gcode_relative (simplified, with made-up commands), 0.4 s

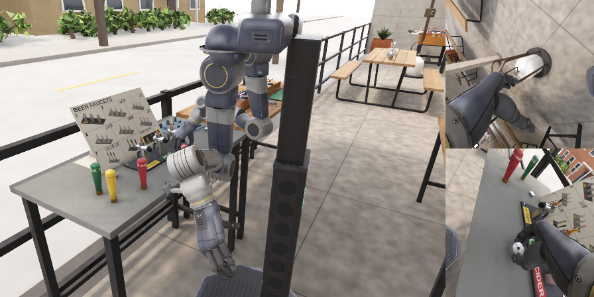R 385 -197 37, 1 0 -100, 64 77 0, 23, tips 15 27 124, 24 65 125, 5 65 125, -10 41 57, -22 42 51. L -29 463 138, -58 -43 -69, 5 -87 50, 96, tips 15 12 123, 21 -106 124, 4 -106 125, -13 -107 122, -28 -104 102. Base. Camera -182 1053 682, 27 -87 -42, -95 -30 3

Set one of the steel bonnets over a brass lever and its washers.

T1 G91 G1 X39.7 Y28.9 Z48.8 A0.1 B0.1 C10.0 S8.7
T1 M100 (thumb) -0.2 -2.1 1.1
T1 M100 (index) 0.1 1.0 0.3
T1 M100 (middle) 1.0 1.6 0.4
T1 M100 (ring) -0.5 1.0 -0.7
